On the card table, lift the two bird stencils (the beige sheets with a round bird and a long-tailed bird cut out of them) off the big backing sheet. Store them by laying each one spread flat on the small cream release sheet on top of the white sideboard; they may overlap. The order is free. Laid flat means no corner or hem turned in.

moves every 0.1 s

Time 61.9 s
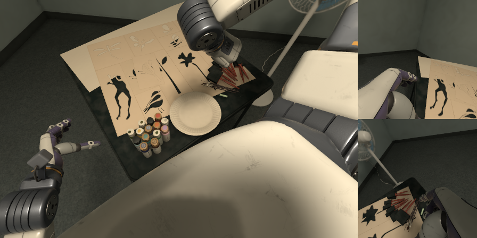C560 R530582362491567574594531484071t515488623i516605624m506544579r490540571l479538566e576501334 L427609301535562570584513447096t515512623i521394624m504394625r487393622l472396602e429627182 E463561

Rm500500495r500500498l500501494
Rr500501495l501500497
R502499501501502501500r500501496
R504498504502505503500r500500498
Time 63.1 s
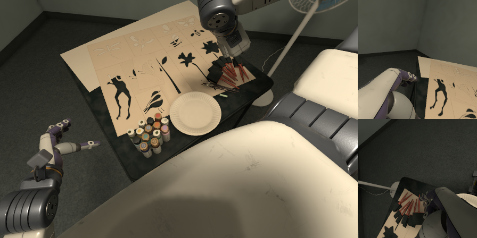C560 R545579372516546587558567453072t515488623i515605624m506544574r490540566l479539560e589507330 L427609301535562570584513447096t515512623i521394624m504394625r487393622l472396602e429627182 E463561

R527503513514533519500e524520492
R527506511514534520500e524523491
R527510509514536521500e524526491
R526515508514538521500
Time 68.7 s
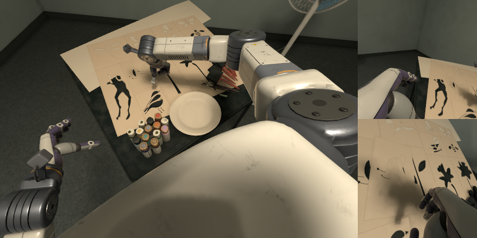C560 R473648390492597478530524592026t516519606i516575608m506543575r490540566l478539560e547577351 L427609301535562570584513447096t515512623i521394624m504394625r487393622l472396602e429627183 E463561

R499508499
hold
hold
hold
R500505499
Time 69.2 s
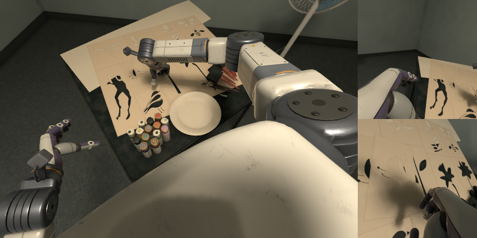C560 R473649390493597479531522593026t516519606i516575608m506543575r490540566l478539560e546578351 L427609301535562570584513447096t515512623i521394624m504394625r487393622l472396602e429627183 E463561

R499509498501500500500
R498512497
R497512497502500500500
R497512497
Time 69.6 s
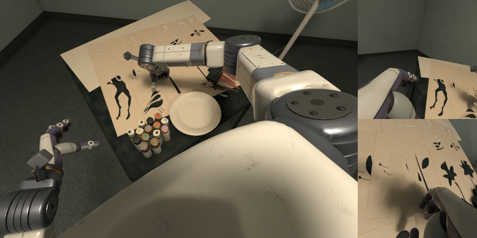C560 R472654389493598481531521593026t516519606i516575608m506543575r490540566l478539560e545580350 L427609301535562570584513447096t515512623i521394624m504394625r487393622l472396602e429627183 E463561

R498512497501500499500
R499510498501500499500
R499509498
R499507499
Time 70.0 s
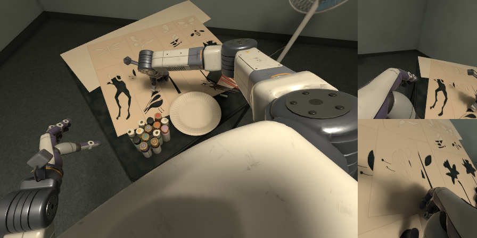C560 R471658388494598481531519593026t516519606i516575608m506543575r490540566l478539560e543582349 L427609301535562570584513447096t515512623i521394624m504394625r487393622l472396602e429627183 E463561

R499506500
hold
hold
hold
R500501500
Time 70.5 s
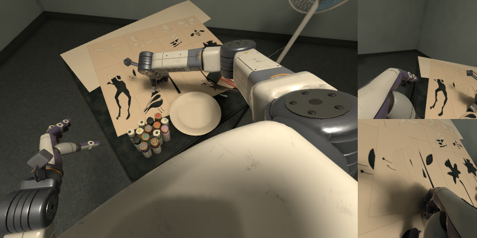C560 R471659388494598481531519593026t516519606i516575608m506543575r490540566l478539560e543583349 L427609301535562570584513447096t515512623i521394624m504394625r487393622l472396602e429627183 E463561

R500502500
R500503500
R500503500
hold
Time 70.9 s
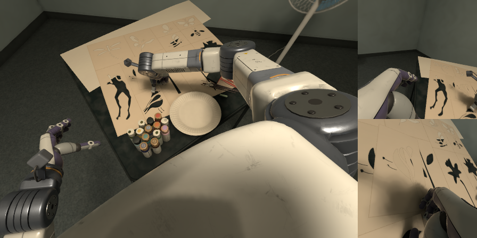C560 R471660388494598482531519593025t516519606i516575608m506543575r490540566l478539560e543583349 L427609301535562570584513447096t515512623i521394624m504394625r487393622l472396602e429627183 E463561

hold
R502501498501500500500
R503500497502500500500
R503500496
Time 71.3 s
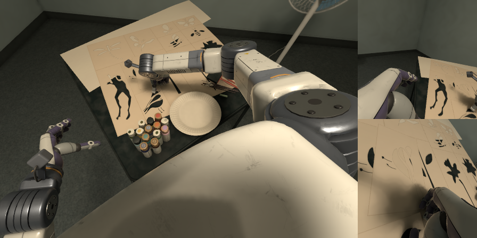C560 R472660387494598483531518593026t516519606i516575608m506543575r490540566l478539560e544583349 L427609301535562570584513447096t515512623i521394624m504394625r487393622l472396602e430627182 E463561

R500500497e500497501
R499500497
R498500497
hold
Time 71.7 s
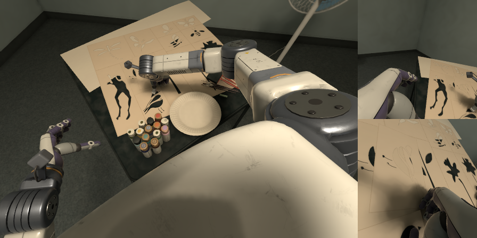C560 R472661386494598484531517593026t516519606i516576608m506543575r490540566l478539560e544583349 L427609301535562570584513447096t515512623i521394624m504394625r487393622l472396602e430627182 E463561

hold
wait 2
R499500498i500499499
R499500497
R499500497
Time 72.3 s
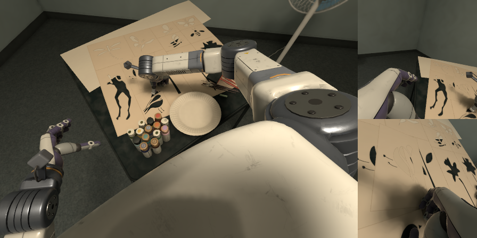C560 R471660385494598484531518593026t516519606i516575607m506543575r490540566l478539560e544583349 L427609301535562570584513447096t515512623i521394624m504394625r487393622l472396602e430627182 E463561

R499500497
R499500497499500500500
R499499497497500500500i500499501
R499498497495500501500
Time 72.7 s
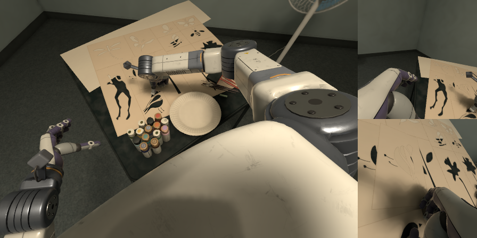C560 R471660385494598482531519593026t516519606i516576607m506543575r490540566l478539560e544583349 L427609301535562570584513447096t515512623i521394624m504394625r487393622l472396602e429627182 E463561

R499498496494500502500
R499498496493500503500
R499498497492499503500i500498500
R500497500494500502500
